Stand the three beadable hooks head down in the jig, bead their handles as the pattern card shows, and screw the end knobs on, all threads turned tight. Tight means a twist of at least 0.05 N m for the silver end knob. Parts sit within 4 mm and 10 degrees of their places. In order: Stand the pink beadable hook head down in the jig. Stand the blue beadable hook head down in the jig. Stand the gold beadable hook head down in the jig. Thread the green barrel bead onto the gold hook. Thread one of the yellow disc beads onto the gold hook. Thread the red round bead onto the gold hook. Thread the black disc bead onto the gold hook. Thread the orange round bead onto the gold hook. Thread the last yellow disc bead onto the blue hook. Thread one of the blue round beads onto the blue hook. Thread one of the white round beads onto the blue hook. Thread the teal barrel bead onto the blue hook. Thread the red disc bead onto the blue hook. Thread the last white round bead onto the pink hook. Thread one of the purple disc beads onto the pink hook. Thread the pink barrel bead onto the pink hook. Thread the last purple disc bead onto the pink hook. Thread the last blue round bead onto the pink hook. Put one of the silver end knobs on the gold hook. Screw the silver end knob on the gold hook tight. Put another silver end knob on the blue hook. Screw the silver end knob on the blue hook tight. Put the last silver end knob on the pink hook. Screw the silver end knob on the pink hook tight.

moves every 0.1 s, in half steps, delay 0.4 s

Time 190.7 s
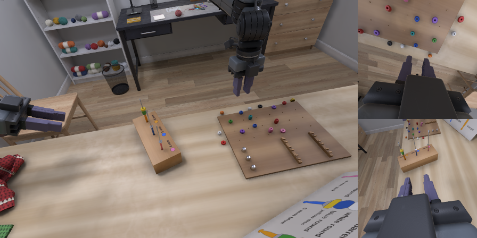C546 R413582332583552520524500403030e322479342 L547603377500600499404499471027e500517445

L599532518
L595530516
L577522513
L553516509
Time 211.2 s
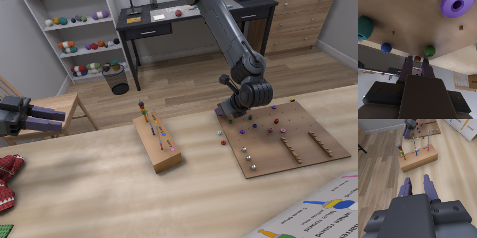C546 R413582332583552520524500403030e322479342 L528625380468576556413500451017e511526409

L502454499492502496500
L497444500485508491500
L492442496477512487500
L481444495472514487500
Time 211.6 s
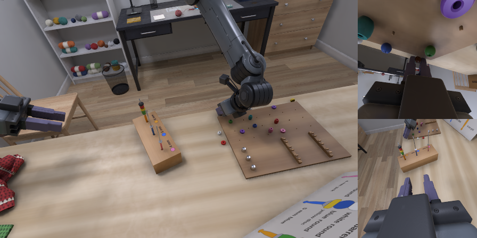C546 R414582332583552520524500403030e322479342 L528625380469577556413500451013e511526409

L470450491470514485500
L460456488471514482500
L456462486470514485500
L450468486469514486500
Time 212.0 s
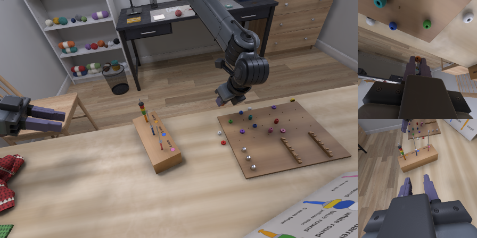C546 R413582332583552520524500403030e322479342 L527612379478586546410500457013e502525422

L445470482469514486500
L446472484470514485500
L448472483472514487500
L454476488477512490500
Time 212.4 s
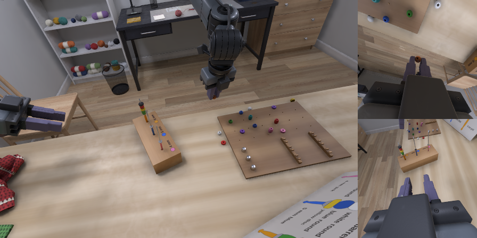C546 R413582332583552520524500403030e322479342 L518603376493596526406503466013e499519440

L460482491481508492500
L464484490482508494500
L470484491483508495500
L472486494485506494500
